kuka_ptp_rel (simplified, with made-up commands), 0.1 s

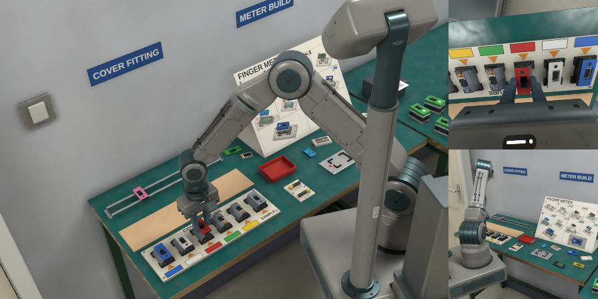R joints -50 42 22 102 -24 40 62, 267 480 53, 1 1 -100, -40 92 0, 27. Torso joints 530. Base. Camera -796 545 1174, 77 -11 -63, -21 -98 -8

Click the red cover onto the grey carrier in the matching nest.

PTP_REL {A1 -0.15, A2 0.44, A3 -0.24, A4 -0.02, A5 -0.17, A6 -0.43, A7 0.10}
GRIP(0.0)
